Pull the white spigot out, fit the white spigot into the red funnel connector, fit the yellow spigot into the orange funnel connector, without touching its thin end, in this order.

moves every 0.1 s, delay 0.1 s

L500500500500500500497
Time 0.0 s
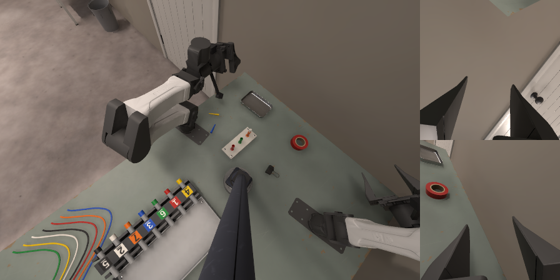C569 R628624271500531595574436521075 L522623383564519575425538554075

L501501494501504502500
L502504485502510504493
L504503472504519507500
L506500462507527510494
L509500454508532512500
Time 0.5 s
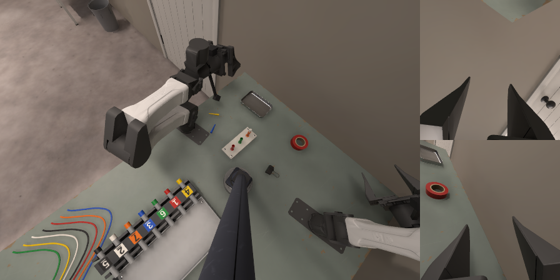C569 R628624271500531595574436521075 L523623377573520566432532566060

L512499450508534512494
L512498449508535512500
L511499449508536512494
L510500449508536511500
L509501449508535511494
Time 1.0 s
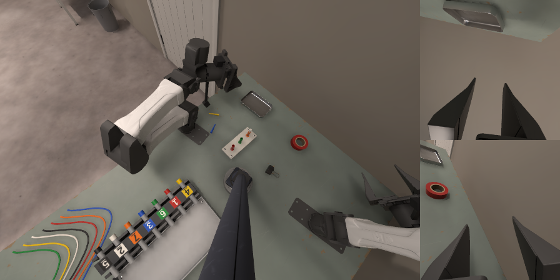C569 R628624271500531595574436521075 L527625356591531526469514594048

L508502450508535512500
L508503451509534512494
L507502453509534512500
L507502453509533512495
L507502453508533512500
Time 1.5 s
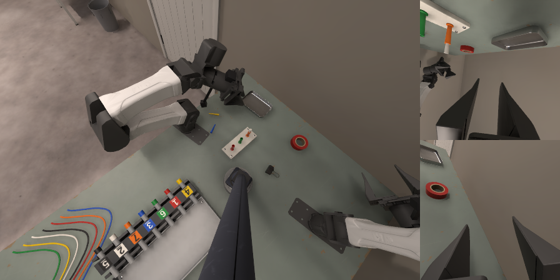C569 R628624271500531595574436521075 L530627335587547483518502598031

L507502453508534512497
L506502458507531511500
L506502465506526509500
L505501477505517505500
L503500488
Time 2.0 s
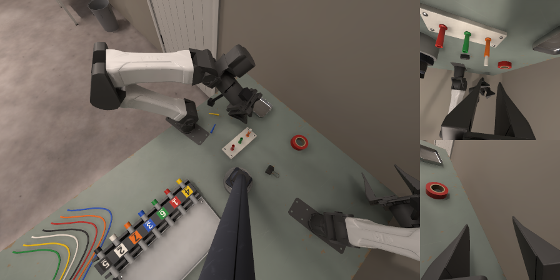C569 R628624271500531595574436521075 L532629316564562454559499581028

hold
hold
L502499500500501500500
L503509499497500503500
L505519497494499505497
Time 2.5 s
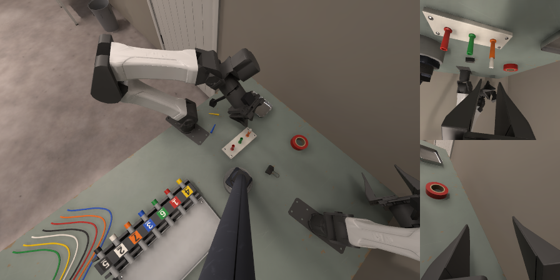C569 R628624271500531595574436521075 L532630315560564452562500578028

L507525495494499506500
L506528494496500506497
L506524493
L505520493
L503513494
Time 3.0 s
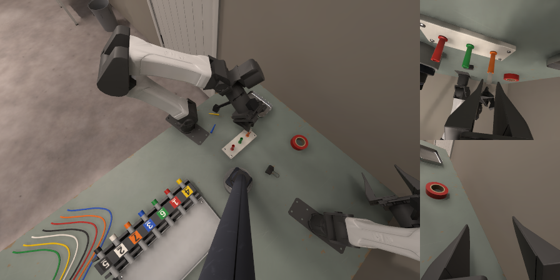C569 R628624271500531595574436521075 L536638313557565449562508578024

L501509497
hold
L499504499
L499504499500499501476
hold
hold
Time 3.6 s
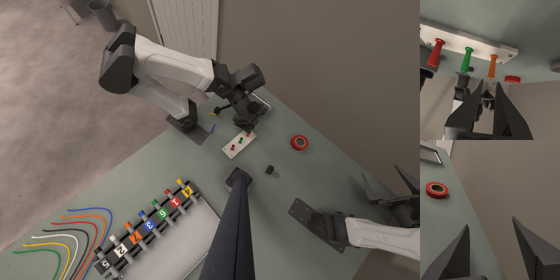C569 R628624271500531595574436521075 L536640312556565449562508578024

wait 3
L503496500500501499500
L506489500499503497500
L507486500499506496500
L507484499498509496500
L507483499498511495500
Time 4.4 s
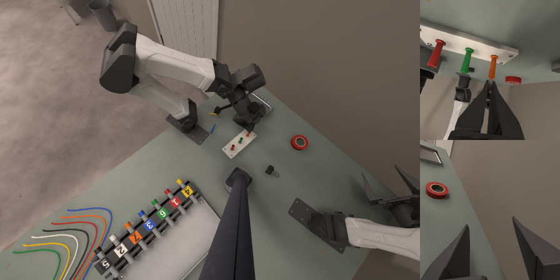C569 R628624271500531595574436521075 L536640312555565448563508577007

L507482499497513495500
L507481499497513495500
L507480499497513495500
L506479499497513495500
L505479499497513496500
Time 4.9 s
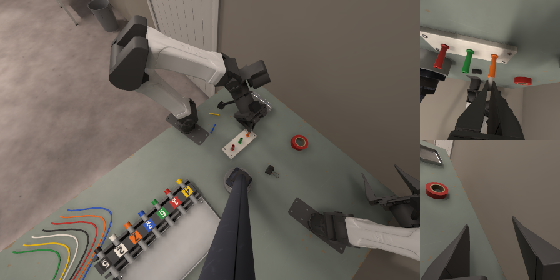C569 R628624271500531595574436521075 L536639312545565438576509565007

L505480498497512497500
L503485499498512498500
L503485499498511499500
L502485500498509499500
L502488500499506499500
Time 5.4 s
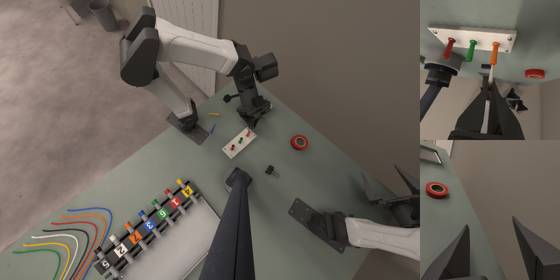C569 R628624271500531595574436521075 L536633312534563430586508550007

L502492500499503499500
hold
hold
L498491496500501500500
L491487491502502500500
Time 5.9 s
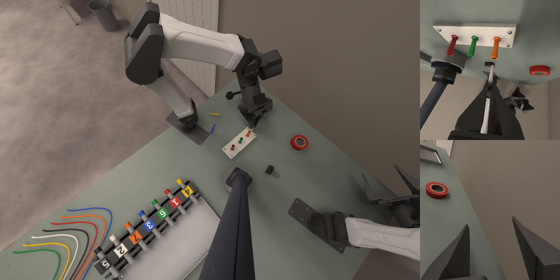C569 R628624271500531595574436521075 L536631312531562428589508545007

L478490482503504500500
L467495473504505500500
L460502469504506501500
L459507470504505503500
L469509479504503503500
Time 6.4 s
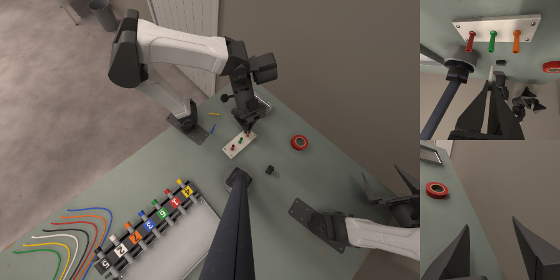C569 R628624271500531595574436521075 L527627304527565429591507540007

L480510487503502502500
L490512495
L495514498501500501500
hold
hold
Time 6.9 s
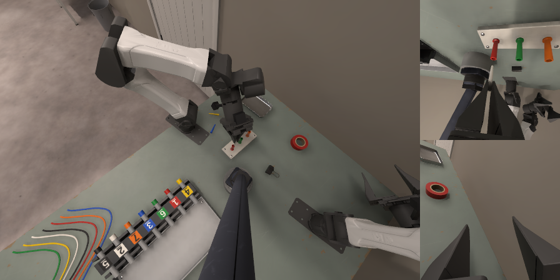C569 R628624271500531595574436521075 L519631298522567429593508537007

hold
hold
L502502501501500499500
L504501502502500498500
L504501502
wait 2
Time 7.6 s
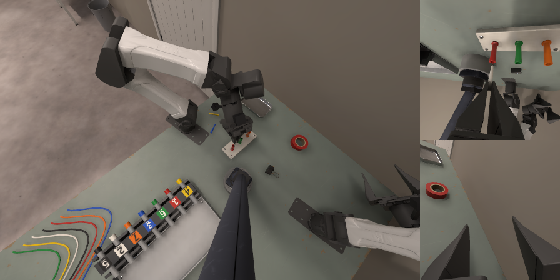C569 R628624271500531595574436521075 L519632298523568430592507537007

L502505501500500502500
L501508500500500505500
L501508498499501505500
L502505497498501503500
L503503496497501503500
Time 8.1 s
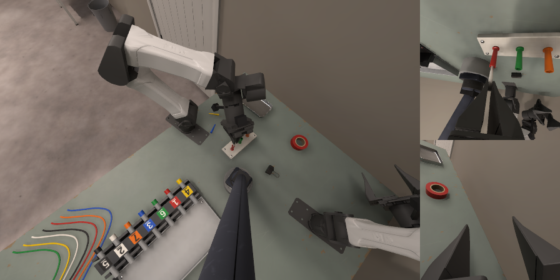C569 R628624271500531595574436521075 L519634298519569430592512537007

L503503496497501503500
L503502496
hold
hold
hold
L501500498498504494500
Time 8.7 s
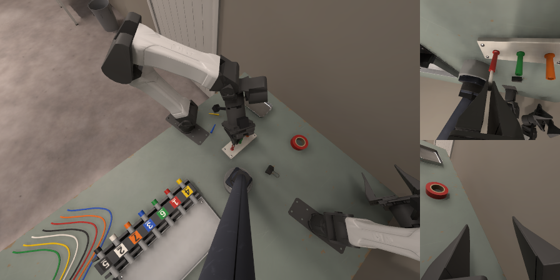C569 R628624271500531595574436521075 L519636298516570430592516537007

L500503499498507490500
L498508500499508491500
L497512502500506496500
L496512503500505500500
L494514505502505503500
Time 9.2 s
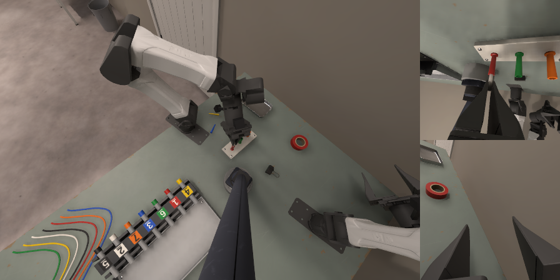C569 R628624271500531595574436521075 L519638298516568429595508530007

L492517507504506505500
L490519509505507507500
L488521510506508507500
L487523512508508507500
L486525513509509508500
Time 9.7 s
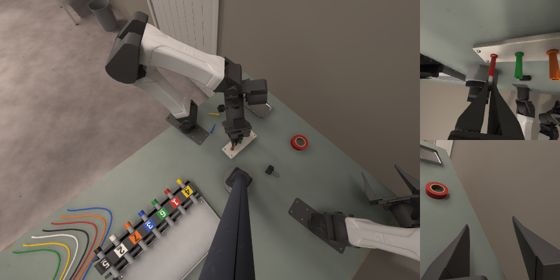C569 R628624271500531595574436521075 L519639298510567427598508520007

L486525515510509508500
L486524516510509508500
L487524516510510507500
L488524517511510506500
L488524517511509506500
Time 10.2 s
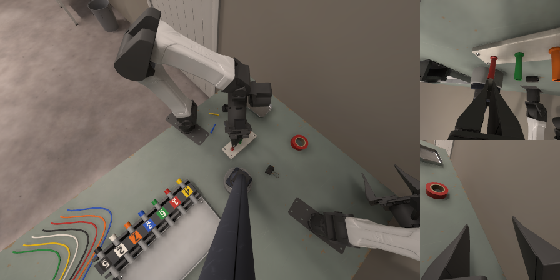C569 R628624271500531595574436521075 L519640298501567426599508508008

hold
L488525517
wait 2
L486527518513499507500
L484529519514495508500
L481532520515491509500
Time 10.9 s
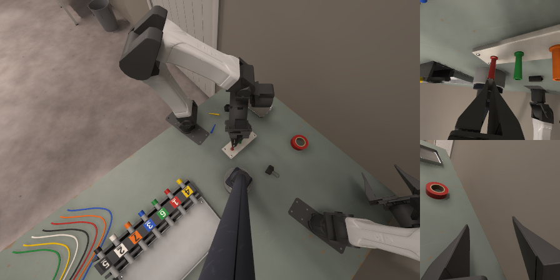C569 R628624271500531595574436521075 L519640298498566425600507504008

L477534520517490510500
L474535521517490512500
L472536522518491514500
L471535522517493515500
hold
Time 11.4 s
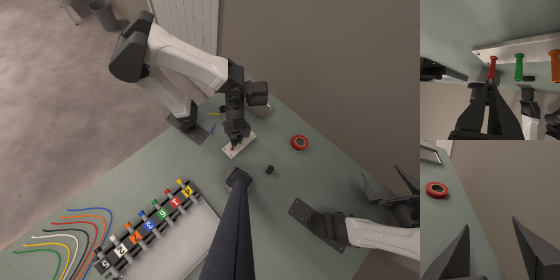C569 R628624271500531595574436521075 L519641298508567426598507517007

hold
L481524514511499510500
L491515508506500506500
L497508503502500503500
L503501499500500499500
L505500498499500498500
L507498498499500497500
L508498498499500497500
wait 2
L508499498499500497525
hold
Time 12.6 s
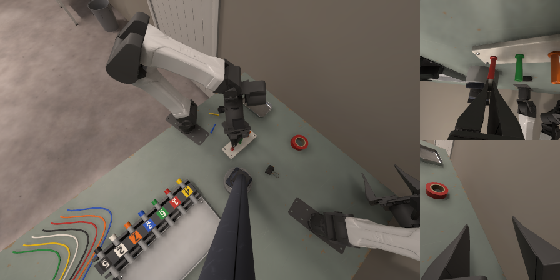C569 R628624271500531595574436521075 L519640297510565425598507519007

hold
hold
hold
hold
L500489503499500500500
L498479508499499501500
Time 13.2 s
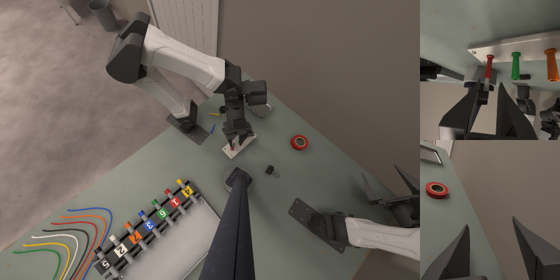C569 R628624271500531595574436521075 L520640297512565425598505519032

L496474514502496504500
L496475520507492506500
L494486523513489512500
L492497524518485518503
L490504526521482522500
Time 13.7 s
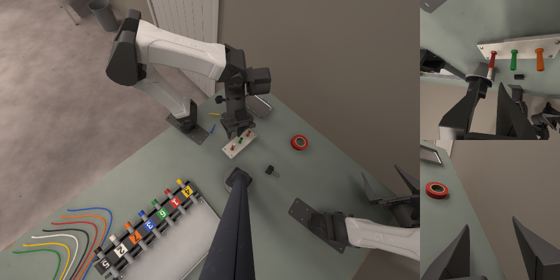C569 R628624271500531595574436521075 L518633304510573432595513529032

L490507528522480523500
L490507528522480523500
L490506529523480523500
L490506529523480523500
L490505529522479523503
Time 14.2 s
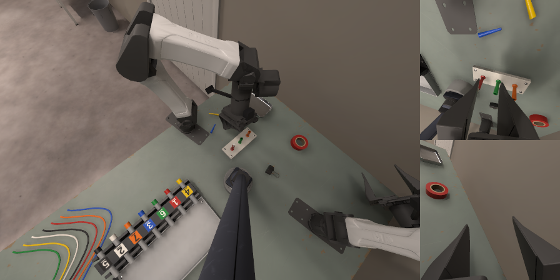C569 R628624271500531595574436521075 L514636316498592461574527562035

L489505529522479523500
L489505529522479523500
L489505529523479522500
L489504529523478522500
L489504528522478523500
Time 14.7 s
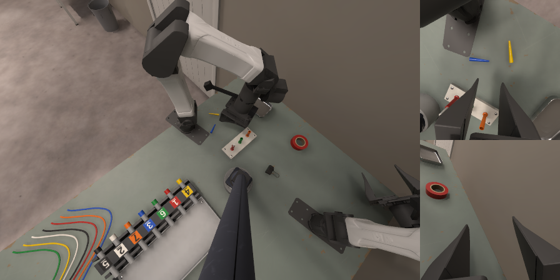C569 R628624271500531595574436521075 L509639328474596489542521588038

L490503527521479522500
L491503523518482519500
L493502519514486516500
L496500512509492510500
hold
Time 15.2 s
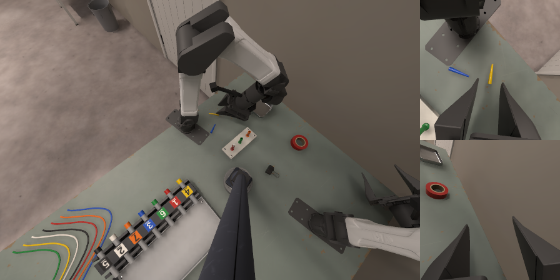C569 R628624271500531595574436521075 L505641338449586504513504599038

L500499503502498502500
hold
L500501501501499501492
L499508500501500501500
L498517499501501502490
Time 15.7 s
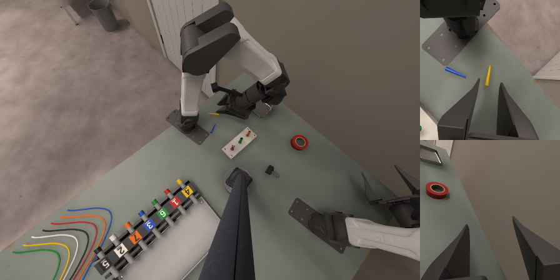C569 R628624271500531595574436521075 L505641339447585505512502599030

L497522499
L497522499
L498519500
L498517500
L498515500
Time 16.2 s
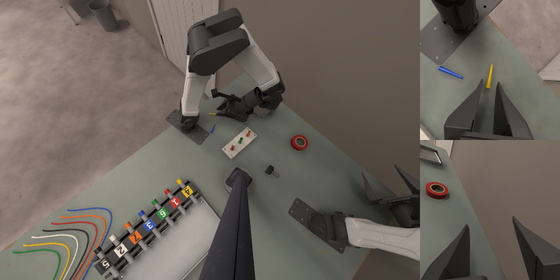C569 R628624271500531595574436521075 L504648338447584505512502599024

L499514501
L499510501
hold
hold
hold
L499502501500501501476
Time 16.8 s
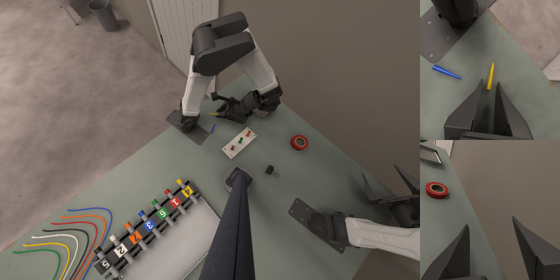C569 R628624271500531595574436521075 L504652338447584505512502599024

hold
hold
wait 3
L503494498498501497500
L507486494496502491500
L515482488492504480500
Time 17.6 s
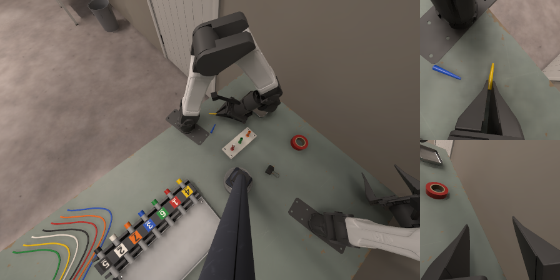C569 R628624271500531595574436521075 L504652338447584505512502599007

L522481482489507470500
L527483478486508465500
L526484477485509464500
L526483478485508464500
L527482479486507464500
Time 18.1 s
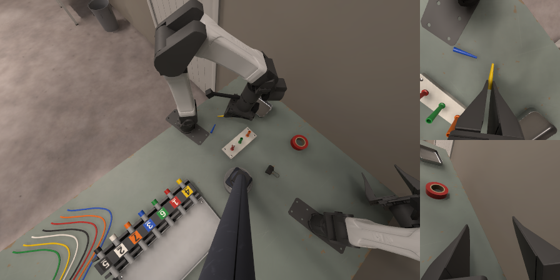C569 R628624271500531595574436521075 L513645331484598492523512597007

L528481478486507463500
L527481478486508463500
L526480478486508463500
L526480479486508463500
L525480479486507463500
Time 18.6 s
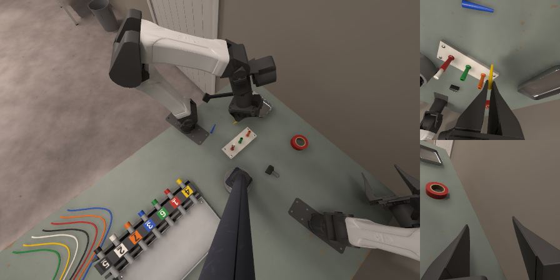C569 R628624271500531595574436521075 L525637322534589470540515590007

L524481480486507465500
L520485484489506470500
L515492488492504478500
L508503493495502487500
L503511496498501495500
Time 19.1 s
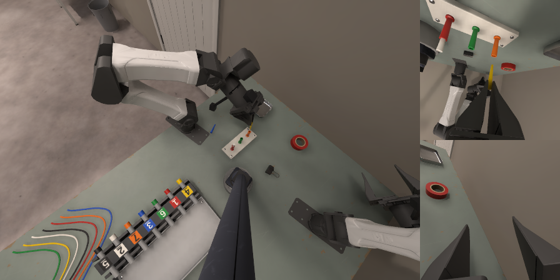C569 R628624271500531595574436521075 L535629314565558451554509583007

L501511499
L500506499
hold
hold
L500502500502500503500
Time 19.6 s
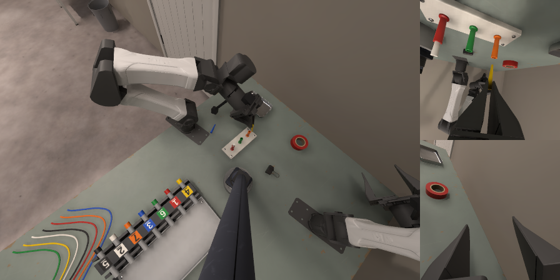C569 R628624271500531595574436521075 L536631313568554450556507583007

L500500501505501507500
L500499501507501510500
L502497501508501511500
L502498501508500511500
L501499501507500510500
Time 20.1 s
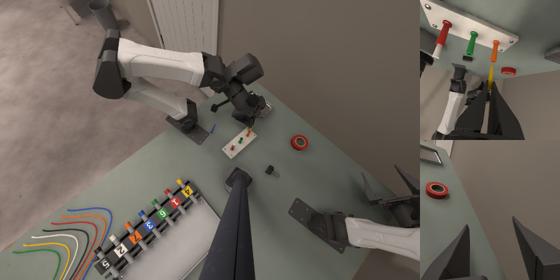C569 R628624271500531595574436521075 L535632313560565454555508583007

L500499501505499507500
L500499500
hold
L500498499500500501500
hold
hold
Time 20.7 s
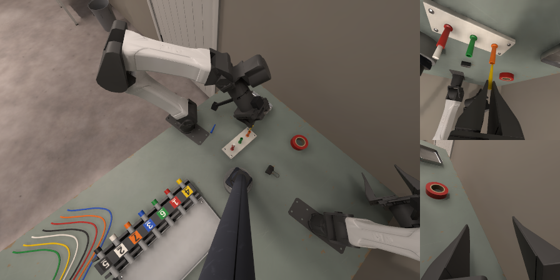C569 R628624271500531595574436521075 L535633313555572458554508584007

L501501499499500502500
L501504499
L502503498498501502500
L504502497
L504504496498501501500
L503504497498501502500
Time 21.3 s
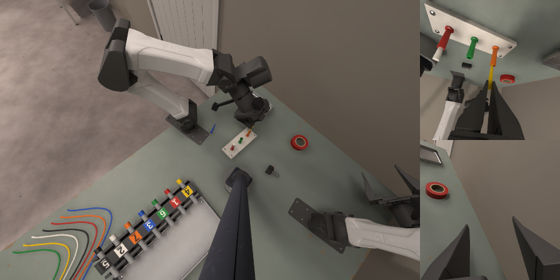C569 R628624271500531595574436521075 L535634313553573457554510583007

hold
hold
hold
L500503499500502497500
L498507501500504495500
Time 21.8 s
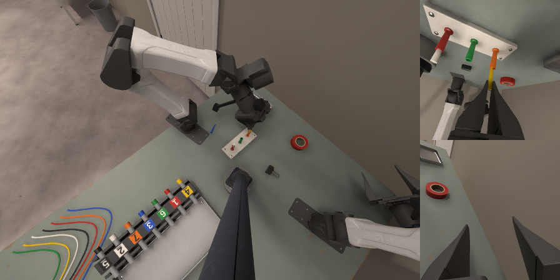C569 R628624271500531595574436521075 L536635313552573456554511583007

L494513501501504498500
L491517501500504502500
L488517501500504506500
L484519501500504509500
L479523502500504511500
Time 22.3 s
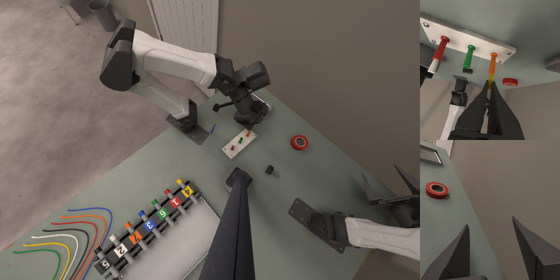C569 R628624271500531595574436521075 L535638313552572454560508580007

L475526502500505514500
L471529503500506516500
L468531504501507518500
L465532504501507519500
L463532504502506520500
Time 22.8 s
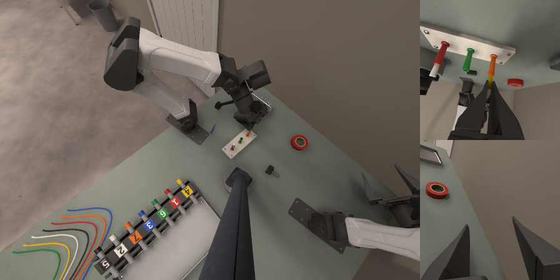C569 R628624271500531595574436521075 L535640314547572448568508573007

L463532505503506520500
L463530506503506520500
L463529507503505520500
L464528507504504520500
L464529507504502520500
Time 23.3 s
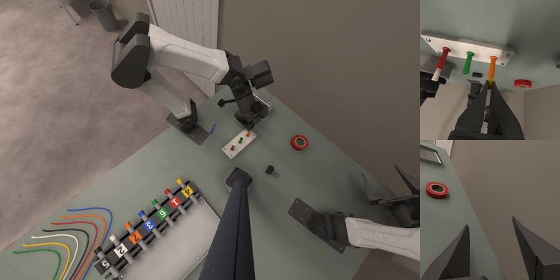C569 R628624271500531595574436521075 L535641314541571442576509564007

hold
L463529507505499520500
hold
L465528507505498520500
L475521505503499514500
L486512502502499508500
L494506500500499504500
L500500499499500500500
L504498500499500498500
L506496500499500497500
L506496500
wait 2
L506496500499500497524
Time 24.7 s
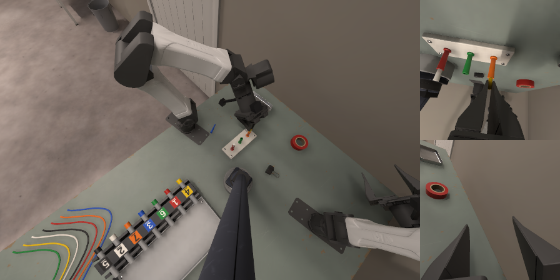C569 R628624271500531595574436521075 L535640313540569440578509562007

hold
hold
hold
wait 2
L500489503
L495481508499500498500
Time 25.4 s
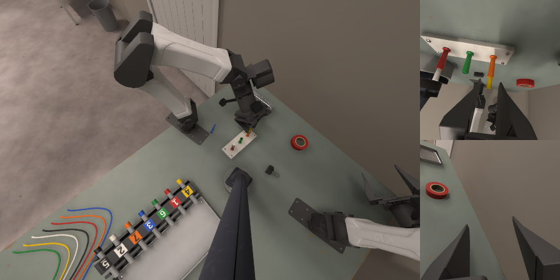C569 R628624271500531595574436521075 L536639313540569439578508562031

L488470516499500498500
L485464522
L485467522498499498500
L488474518
L493483511
